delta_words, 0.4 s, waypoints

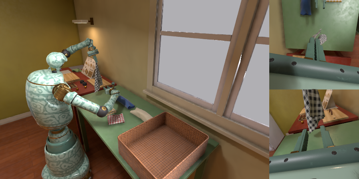R -308 645 1409, -61 4 79, 79 0 61, 32. L -415 393 1545, 31 93 -19, -88 21 -43, 2. Base. Camera 819, 0 43 90, 100 0 0

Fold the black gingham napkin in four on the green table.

R right 0 tipaway 0 L right 0 tipaway 0 close 2 B500501500
